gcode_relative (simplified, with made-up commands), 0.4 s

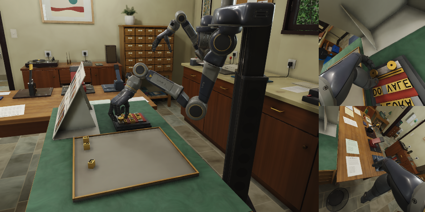R 340 -401 312, 0 0 -100, 97 -26 0, 96, tips 15 -12 123, 21 106 124, 4 106 125, -13 107 122, -28 104 102. L 511 165 50, -6 -4 -100, -87 -50 7, 35, tips 15 -22 125, 23 -72 126, 7 -72 126, -10 -40 64, -21 -40 59. Base. Camera 297 1156 446, 3 -95 -32, -100 -4 2

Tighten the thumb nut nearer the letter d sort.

T1 G91 G1 X0.2 Y-0.3 Z-0.2
T2 G91 G1 X-0.8 Y0.7 Z-0.8 A0.3 B-0.1 C18.8 S35.3
T2 M100 (ring) 0.0 0.0 1.3
